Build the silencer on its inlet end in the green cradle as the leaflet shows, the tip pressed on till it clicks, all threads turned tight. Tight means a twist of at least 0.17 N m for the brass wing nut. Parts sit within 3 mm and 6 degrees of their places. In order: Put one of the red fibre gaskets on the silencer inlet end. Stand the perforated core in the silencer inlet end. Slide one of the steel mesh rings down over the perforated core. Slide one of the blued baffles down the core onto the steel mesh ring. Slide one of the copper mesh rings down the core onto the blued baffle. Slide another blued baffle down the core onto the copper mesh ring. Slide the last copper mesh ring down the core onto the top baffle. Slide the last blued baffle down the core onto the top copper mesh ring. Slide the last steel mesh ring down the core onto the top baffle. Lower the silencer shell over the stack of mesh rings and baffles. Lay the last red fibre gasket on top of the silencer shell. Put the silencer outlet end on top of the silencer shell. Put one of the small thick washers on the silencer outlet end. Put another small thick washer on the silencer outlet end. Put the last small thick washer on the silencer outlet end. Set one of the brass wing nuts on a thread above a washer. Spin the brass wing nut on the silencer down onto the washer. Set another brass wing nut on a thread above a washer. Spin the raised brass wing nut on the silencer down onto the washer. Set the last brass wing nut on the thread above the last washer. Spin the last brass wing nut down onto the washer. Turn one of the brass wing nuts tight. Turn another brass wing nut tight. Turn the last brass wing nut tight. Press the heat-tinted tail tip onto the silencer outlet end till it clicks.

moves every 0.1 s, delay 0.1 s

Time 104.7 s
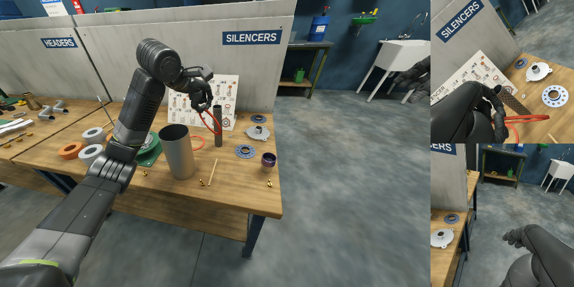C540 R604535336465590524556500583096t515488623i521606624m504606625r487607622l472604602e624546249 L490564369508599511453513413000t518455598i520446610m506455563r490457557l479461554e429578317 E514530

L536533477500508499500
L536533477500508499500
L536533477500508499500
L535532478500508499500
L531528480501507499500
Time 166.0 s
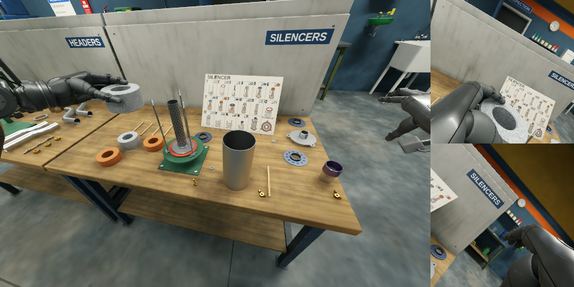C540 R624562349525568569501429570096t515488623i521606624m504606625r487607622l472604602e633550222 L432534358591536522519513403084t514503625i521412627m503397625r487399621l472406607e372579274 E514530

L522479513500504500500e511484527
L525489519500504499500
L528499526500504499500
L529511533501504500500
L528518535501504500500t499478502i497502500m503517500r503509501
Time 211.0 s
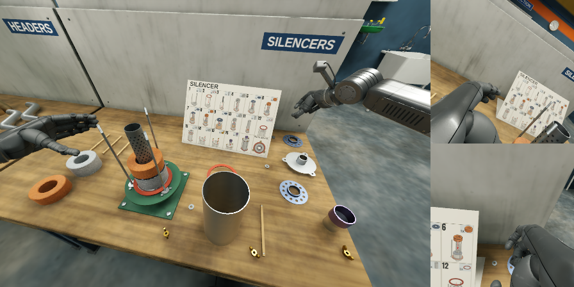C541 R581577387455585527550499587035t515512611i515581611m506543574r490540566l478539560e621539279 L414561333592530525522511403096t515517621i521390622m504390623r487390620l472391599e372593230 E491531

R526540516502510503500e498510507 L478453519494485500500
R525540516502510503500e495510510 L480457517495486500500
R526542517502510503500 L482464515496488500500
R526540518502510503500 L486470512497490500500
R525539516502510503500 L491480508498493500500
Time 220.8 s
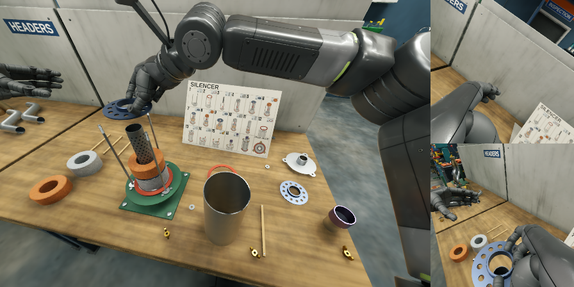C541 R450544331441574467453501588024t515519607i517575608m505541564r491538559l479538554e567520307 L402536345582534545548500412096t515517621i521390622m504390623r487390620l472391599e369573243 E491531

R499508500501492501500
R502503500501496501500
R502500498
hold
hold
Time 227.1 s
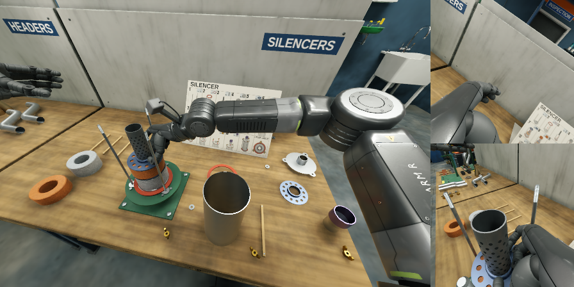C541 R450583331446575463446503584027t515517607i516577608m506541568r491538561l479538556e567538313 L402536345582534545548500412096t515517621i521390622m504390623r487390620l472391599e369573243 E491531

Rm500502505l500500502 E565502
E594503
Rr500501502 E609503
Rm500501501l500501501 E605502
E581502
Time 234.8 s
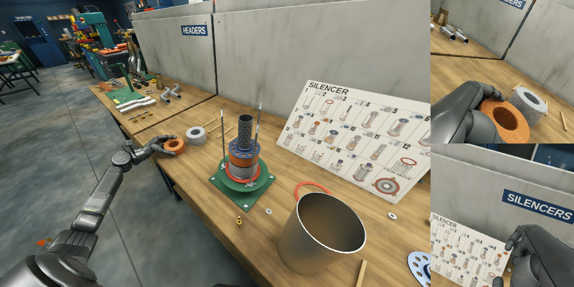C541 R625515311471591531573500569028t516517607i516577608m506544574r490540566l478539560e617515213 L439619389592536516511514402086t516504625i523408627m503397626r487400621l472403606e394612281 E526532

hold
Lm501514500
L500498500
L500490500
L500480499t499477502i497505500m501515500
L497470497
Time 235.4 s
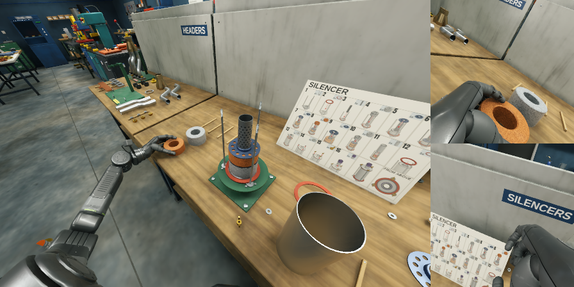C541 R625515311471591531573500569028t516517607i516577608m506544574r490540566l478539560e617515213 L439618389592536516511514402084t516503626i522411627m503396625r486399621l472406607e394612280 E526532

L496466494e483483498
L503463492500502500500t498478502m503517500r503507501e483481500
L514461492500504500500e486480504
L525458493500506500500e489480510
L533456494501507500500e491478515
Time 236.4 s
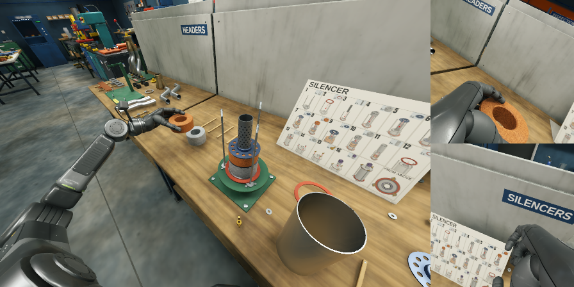C541 R625515311471591531573500569028t516517607i516577608m506544574r490540566l478539560e617515213 L461577383594535500495514401084t515503626i522411626m503396625r487399621l472406607e383588293 E526532

L536454494501507500500
L536454494501507500500
L536454494500507500500
L537454494500507500500
L537454494500507499500i497503500m503517500r502508501
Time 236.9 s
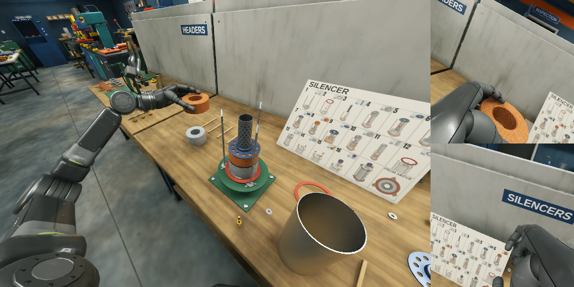C541 R625515311471591531573500569028t516517607i516577608m506544574r490540566l478539560e617515213 L478556380593536489483513402084t515503626i522411626m503396625r487399621l472406607e389580305 E526532

L537454493500507499500
L537455493501506500500
L538456489501507500500
L538460484500508500500
L535473473500509500500
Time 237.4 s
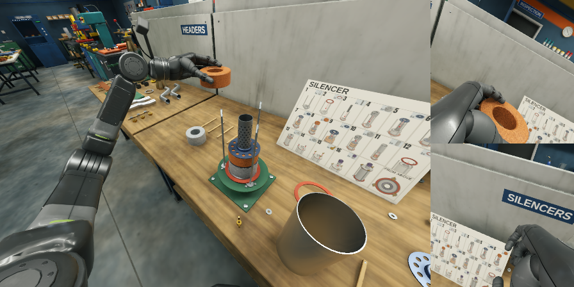C541 R625515311471591531573500569028t516517607i516577608m506544574r490540566l478539560e617515213 L499532375590536476469513406084t515503626i522411626m503396625r486399621l472406607e411572323 E526532

L531487461501509499500
L523504454500508499500
L516515452500508499500
R499498499 L510521454500507500500e486513490
L508520459500506500500
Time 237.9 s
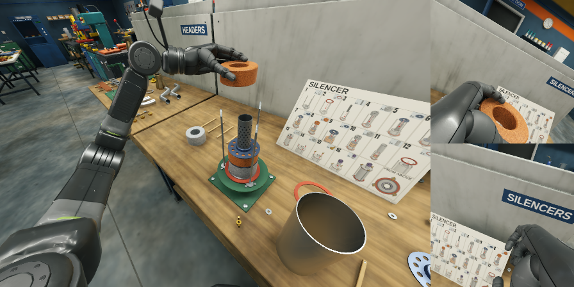C541 R624515311471591531572500569028t516517607i516577608m506544574r490540566l478539560e616515213 L512531354586535462455514412084t515503626i522411626m503396625r486399621l472406607e411576323 E526532

L506515468500505500500t499479502i496503500m504517500r503509502
L504510478500504500500
L502504489
L500501495
Lt500479502r503507501
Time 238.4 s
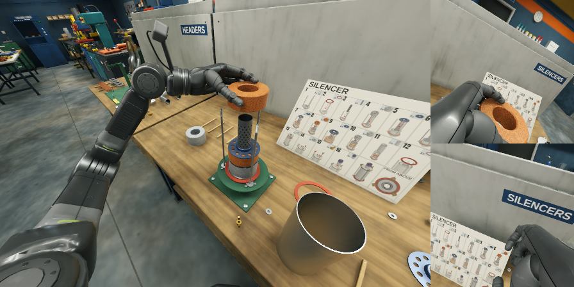C541 R625515311471591531572500569028t516517607i516577608m506544574r490540566l478539560e616515213 L515538342583535457450513414084t514503625i521411626m504396625r487399622l472406607e408579320 E526532

hold
hold
L499507499501500498500
L499516498501500496500
L498521498500500496500
L498521499
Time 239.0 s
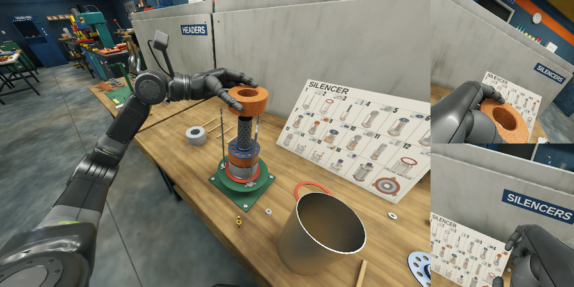C541 R625515311471591531573500569028t516517607i516577608m506544574r490540566l478539560e616515213 L515541341584534457450515415084t514503625i521412626m504396625r487399622l472406607e407581318 E526532

L499523499500500499500
L500525499
L499529499t501479503i496502500r501508501
L499533499
L499535499
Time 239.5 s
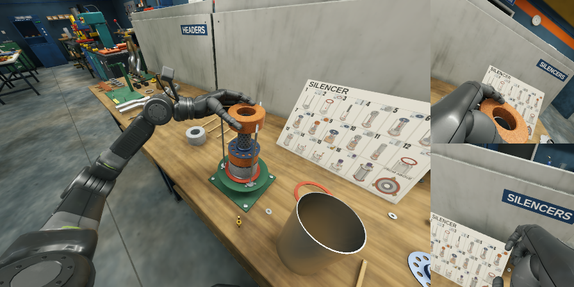C541 R625515311471591531573500569028t516517607i516577608m506544574r490540566l478539560e616515213 L514555341585532457451516414085t514504625i520412626m504396625r487399622l472406607e402588313 E526532

L500533499
L500526499
L500518499
L500511499i498502500m503518501
L500509499
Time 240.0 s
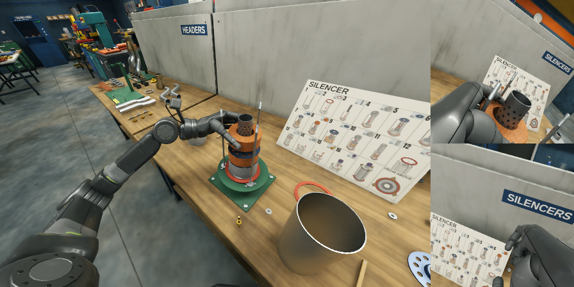C541 R625515311471591531573500569028t516517607i516577608m506544574r490540566l478539560e616515213 L514570341585532457451516414086t516505625i519411626m504396625r487399622l472406607e400595307 E526532

L500508499
L500509500t497479502m503519500r502508501
Lt493480502
L500506499t489481501m503520500
hold
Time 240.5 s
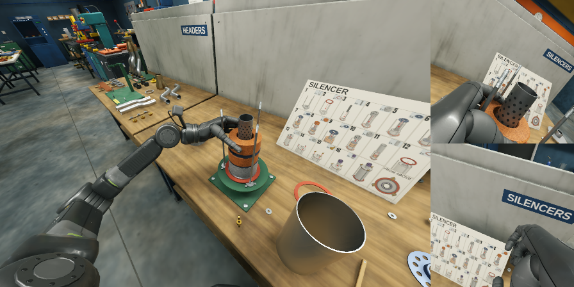C541 R625515311471591531573500569028t516517607i516577608m506544574r490540566l478539560e617515214 L515574342585531457451517415085t517504626i520411626m505396626r487400622l472406607e400597305 E526532

Lt496479502m502518500
hold
L499499499500500500500
Lt499478502m502517500
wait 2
L499498499500500500500
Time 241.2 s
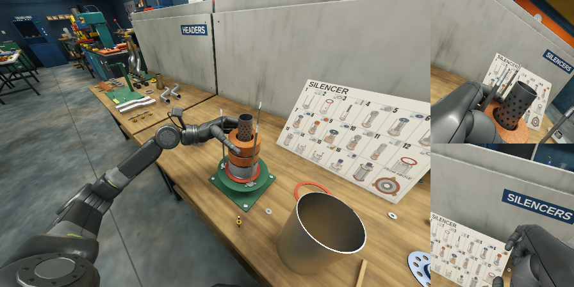C541 R625515311471591531573500569028t516517607i516577608m506544574r490540566l478539560e616515213 L514574341585531457451517414084t514504625i520412627m505397626r488400622l472406607e400597305 E526532

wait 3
L499499499t500485502i499500500m501512501r501505501
Lt500496501m500504501r500502500
Lt500501500i500499500m500499500r500499500l500499500
Lt500501500i500498500m500499500r500499500l500498500
Lt500501500i500497500m501498499r500498500
Lt500501500i500497500m501498499r500498500l500498499
Lt501505498i500490499m500494497r500494499l500493497
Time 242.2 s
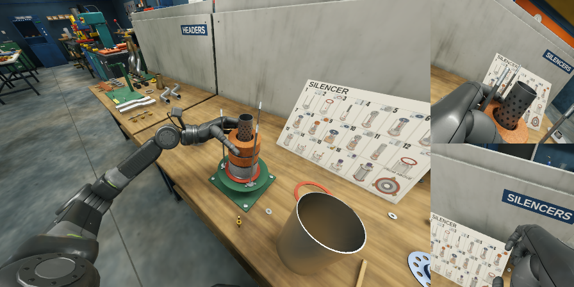C541 R625515311471591531573500569028t516517607i516577608m506544574r490540566l478539560e616515213 L514574341585531457451517414091t514508624i520410627m504393625r487397622l472406607e400597305 E526532

Lt501510495i500480495m500492495r500493498l500492496
Lt501510495i500484496m499495497l499488493
L500499499t500504498m500499500
Lt502500501m500503502
Ll500497498
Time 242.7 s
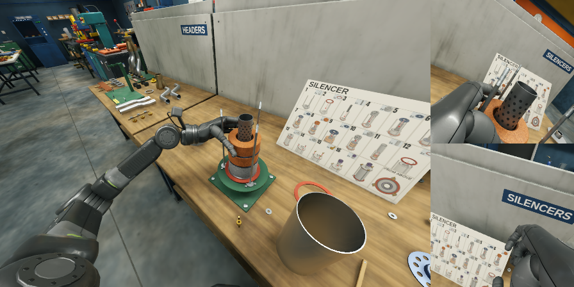C541 R625515311471591531573500569028t516517607i516577608m506544574r490540566l478539560e616515213 L514574341585531457451517414096t515517620i521390622m504388622r487390620l472394601e400597305 E526532

Lt500499501
hold
hold
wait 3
E497500
E480499
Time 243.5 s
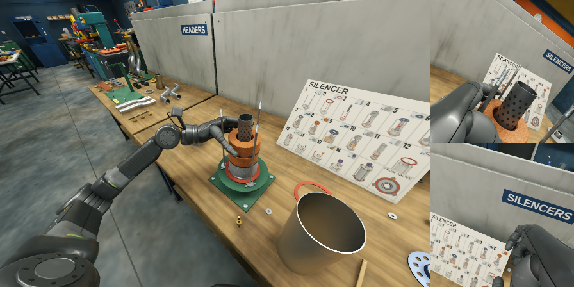C541 R625515311471591531572500569028t516517607i516577608m506544574r490540566l478539560e616515213 L514574341585531457451517414096t515516621i521390622m504389623r487390620l473393601e400597305 E526532

E449499
E415498
E390498
E381498
E392498
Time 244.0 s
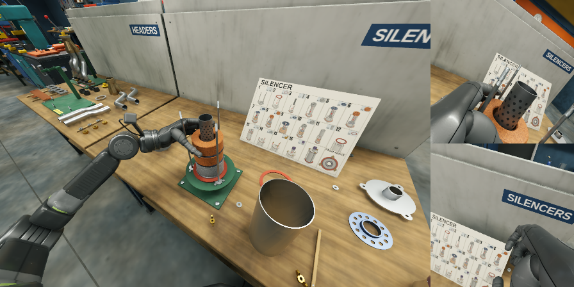C542 R588515350462591519544500590028t516517607i516577608m506544574r490540566l478539560e615515256 L475574340595531490484517403096t515516621i521390622m504389623r487390620l473393601e380597265 E506532

E420498
hold
hold
hold
hold
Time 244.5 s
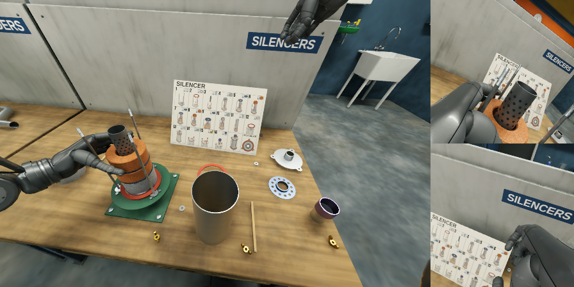C541 R545515373458591505512500599028t516517607i516577608m506544574r490540566l478539560e601515292 L440574326593531522517517403096t515516621i521390622m504389623r487390620l473393601e375597225 E486531

hold
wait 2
R502507496500497500500t500495504i499504504 L491498498500500501500
R504516493499493501500 L482497498499500501500
R508526490499489502500 L476494496
R510534487498486502500 L473492495
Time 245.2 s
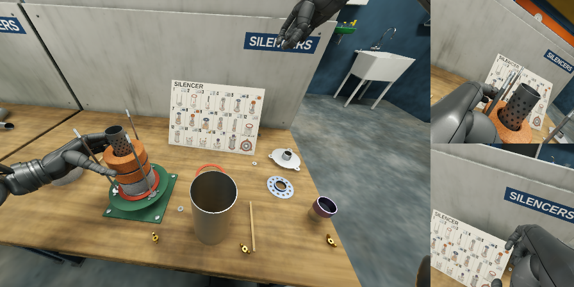C541 R545520372457590501505501600035t516513611i515581612m506544574r490540566l478539560e605521292 L435574325592532522517516403096t515516621i521390622m504389623r487390620l473393601e374596222 E486531

R512540485498483502500 L470487494
R512544484498481503500 L467482494
R512545483498481503500e522529489 L464477494
R512546483498481503500e520526487 L462472495499498500500
R512545483498481503500 L463466503497493500500
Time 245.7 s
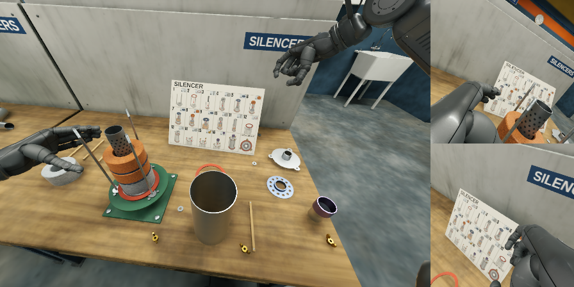C541 R550542363455588485474503596035t516512611i515581612m506544574r490540566l478539560e617536287 L418565323592532522518516403096t515516621i521390622m504389623r487390620l473393601e371590219 E486531

R512546483498480503500 L465461512495488499500
R512546483498480503500 L469460518494484499500
R512546484498481503500 L470459520493482499500
R511545484498481502500 L473461520494483499500
R511545483498481502500 L475465518495484498500
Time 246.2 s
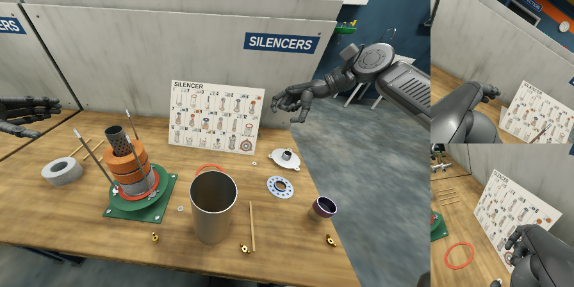C541 R556567354459585467442504581035t516512611i515581612m506544574r490540566l478539560e622547283 L400546331585534540541506409096t515516621i521390622m504389623r487390620l473393601e367576226 E486531

R511545483498481502500e502510499 L482473513496488499500
R511545483498481503500 L488481508497491499500
R511545483498481503500 L494489504
R511546482498481502500 L498496501499498500500
R510545483498481502500
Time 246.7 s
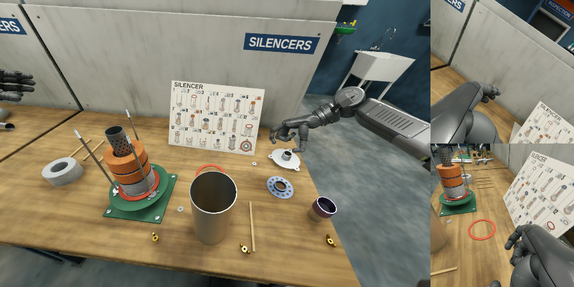C541 R562591345469582451418503557035t516512611i515581612m506544574r490540566l478539560e622554284 L393536338578535552555500416096t515516621i521390622m504389623r487390620l473393601e367571232 E486531

R509545483498481502500
R509541485498482502500e491509513
R508536486499484502500
R506527489499488502500
R505520491499492501500
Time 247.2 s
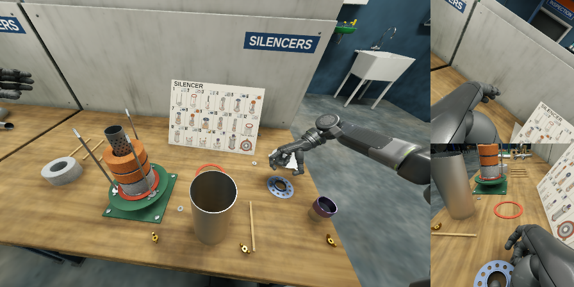C541 R568612337483579441404501529035t516512611i515581612m506544574r490540566l478539560e619559289 L393536337578535552555500417096t515516621i521390622m504389623r487390620l473393601e367571231 E486531

R503510495500495500500
hold
R499499499500500500500
hold
hold
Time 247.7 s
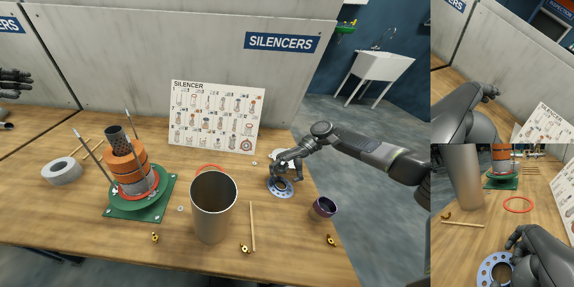C541 R568616335486579440403500523035t516512611i515581612m506544574r490540566l478539560e618560290 L393535337578535552555500417096t515516621i521390622m504389623r487390620l473393601e367571231 E486531

hold
R500505500 L500499499
R499512501
R499517500
R500517500
R501515499
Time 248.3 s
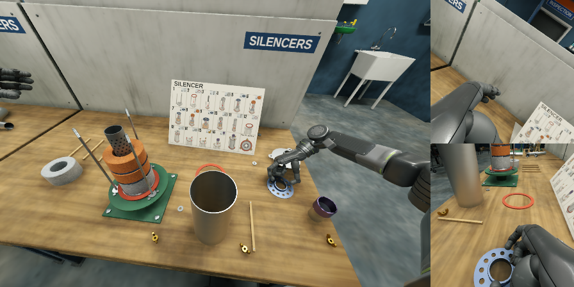C541 R568622335486578440403500523035t516512611i515581612m506544574r490540566l478539560e617562291 L393536337578535552555500417096t515516621i521390622m504389623r487390620l473393601e367571231 E486531

R500511499
R500508499
R500505499
R500503499
Rt498501500
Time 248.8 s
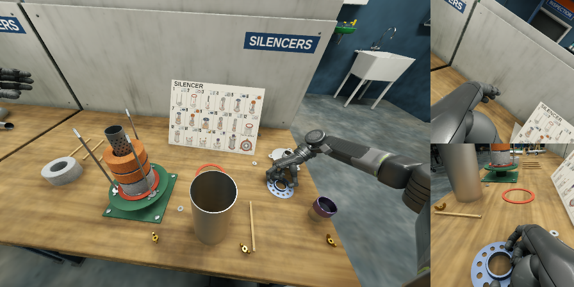C541 R568626336486579440403500523036t517512611i516581612m506544574r490540566l478539560e616564292 L393536337578535552555500417096t515516621i521390622m504389623r487390620l473393601e367571232 E486531

hold
hold
Rt499506495i500495496
R500501499
hold
Rt499498500i500496499
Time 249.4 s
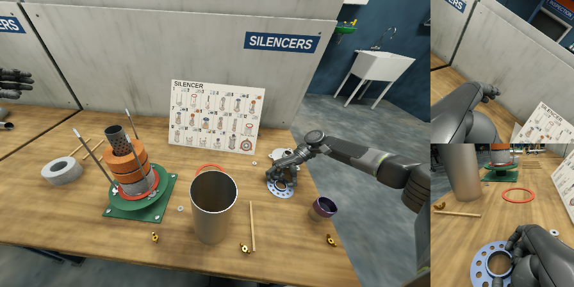C541 R568627336486579440403500523027t516517606i516576608m506544574r490540566l478539560e616564292 L393536337578535552555500417096t515516621i521390622m504389623r487390620l473393601e367571232 E486531

Ri501495500
R500500498t500503499i500498499
Rt501511498i501493498m500500498r500500498l501500498
R501501499t502517496i502488495m500500497r500500497
Rt501517496i502486495m500500497l501501497
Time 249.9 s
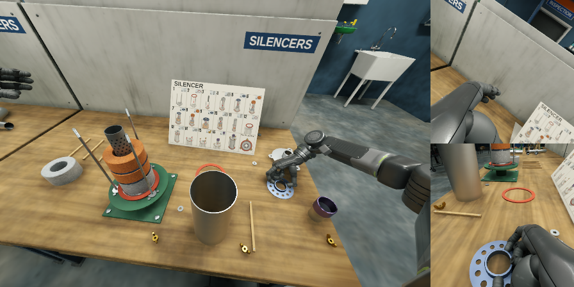C541 R568627335486579440403500523026t516518607i516574607m506544572r490541565l479539558e616564292 L393535337578535552555500417096t515516621i521390622m504389623r487390620l473393601e367571232 E486531

Ri503485494m500500497r500500497
R500501499t501517494m500500497r500500497l501500497
Rm500500497r500500497l500500498
Rt500517494m500500497r500500497l500500498
hold
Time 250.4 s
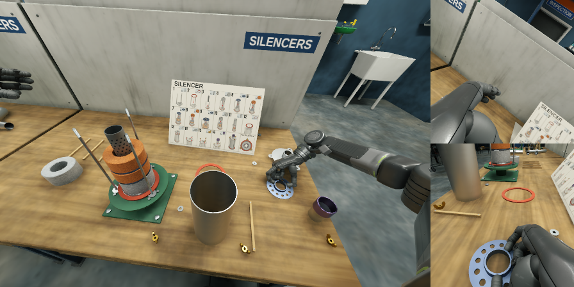C541 R568627336486579440403500523025t518519608i517574607m506544567r490541561l479540554e616564292 L393536337578535552555500417096t515516621i521390622m504389623r487390620l473393601e367571232 E486531

Rt499517494i502484494m500500497r500500497l500501498
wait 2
Rt499517495i501490497m499496499r499496498l502498501
hold
Rr499495498
Rr499496499
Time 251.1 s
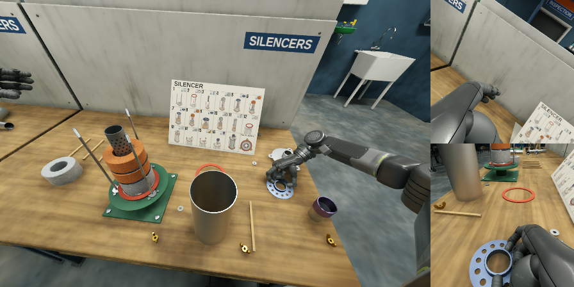C541 R568627336486579440403500523023t517519608i516575607m505540564r490537558l479538553e616564292 L393536337578535552555500417096t515516621i521390622m504389623r487390620l473393601e367571232 E486531

Ri502489497r500499500
Rr500502501l501500501
hold
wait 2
R500496499
R499490499
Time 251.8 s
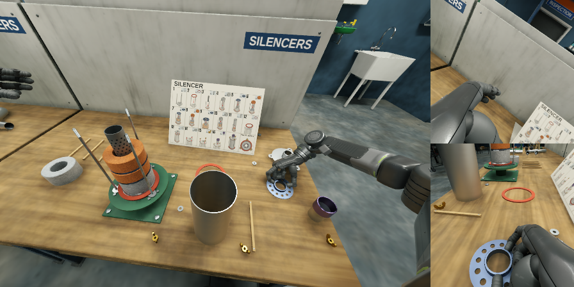C541 R568627336486579440403500523023t517519608i517575607m505540564r490537559l479538554e616564292 L393536337578535552555500417096t515516621i521390622m504389623r487390620l473393601e367571232 E486531

R499484499
R498481499
R491478498500501500500
R482474498500503500500
R472469497500505500500
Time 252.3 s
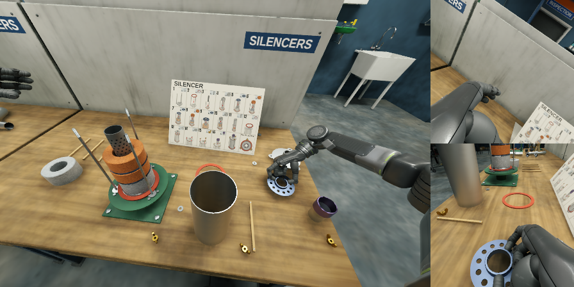C541 R567620335486579440403500524022t515520608i517576608m505540564r490537559l479538554e617562290 L393535337578535552555500417096t515516621i521390622m504389623r487390620l473393601e367571231 E486531

R465466496500505501500
R460464496499506501500e500488500
R459463496499507501500e498487503
R459463496499507501500
R459463495500506501500
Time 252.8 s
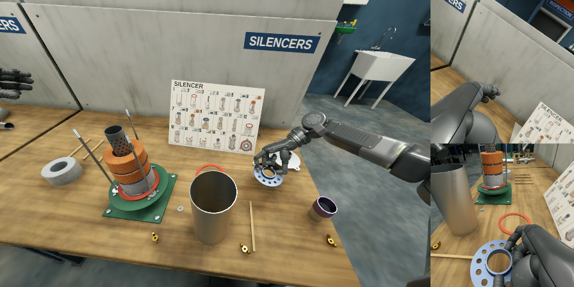C541 R549603334479578441406500533022t515520608i517576608m505540564r490537559l479538554e618557290 L393536337578535552555500417096t515516621i521390622m504389623r487390620l473393601e367571231 E486531

R458463496500506501500
R458463496499506501500
R459463495499507501500e489485511
R459463495500507501500
R460463495500506501500
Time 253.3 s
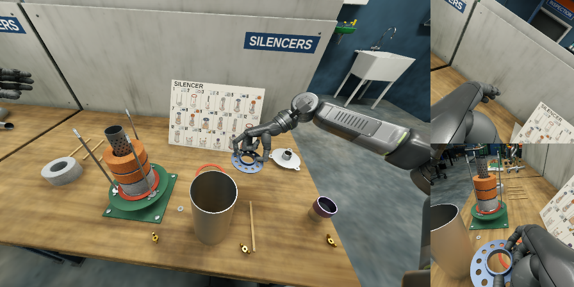C541 R524583332471577443411499545022t515520608i517576608m505540564r490537559l479538554e613549295 L393536337578535552555500417096t515516621i521390622m504389623r487390620l473393601e367571231 E486531

R459463496499506501500
R460463496499507500500
R460463496500507500500e480478513
R460463495500506501500e477476513
R459463495500506501500e475476513
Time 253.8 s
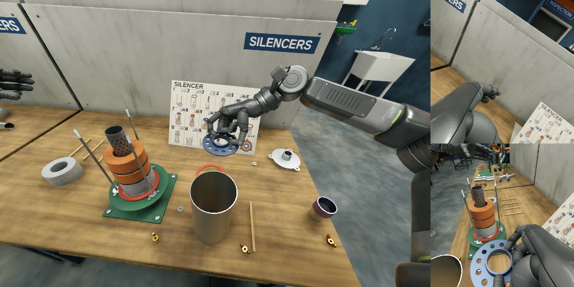C541 R503564331465577446416500554022t515520608i517576608m505540564r490537559l479538554e603539302 L393536337578535552555500417096t515516621i521390622m504389623r487390620l473393601e367571231 E486531

R459463495499507501500e473475511
R460464495499507501500e472474509
R458466495500507501500e469473508
R456469495500507501500e467473506
R453477495499507501500e464474505
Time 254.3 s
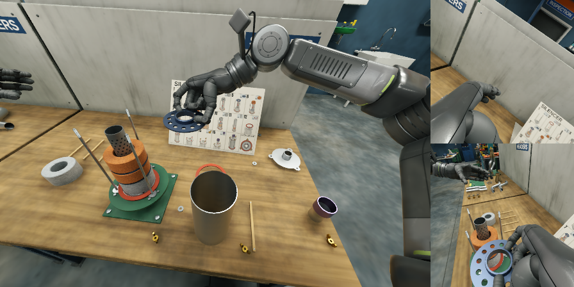C541 R480546329458576450423500564022t515520608i517576608m505540564r490537559l479538554e588525307 L393536337578535552555500417096t515516621i521390622m504389623r487390620l473393601e367571231 E486531

R451487495499508501500e461477505
R448495495500508501500e460479503
R449503494500508501500e459482502
R454508495500508501500e461486501
R460508496500507501500e465487498
